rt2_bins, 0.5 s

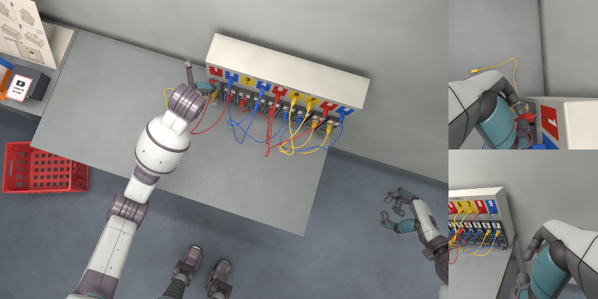R 651 -403 263, -9 59 -80, 100 5 -7, 13, tips 24 35 133, 26 82 135, 9 55 93. L 788 263 247, 66 -43 -62, 21 -69 70, 1, tips 26 -41 133, 27 -69 136, 9 -56 78. Base. Camera 463 57 1286, 14 7 -99, 43 -90 -1

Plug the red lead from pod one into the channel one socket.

0 128 128 128 128 128 128 227 128 128 128 128 128 128 128 128 128 132 128 129 129 120 107 255 127 127 128 128 128 128 128 128 128 128 128 128
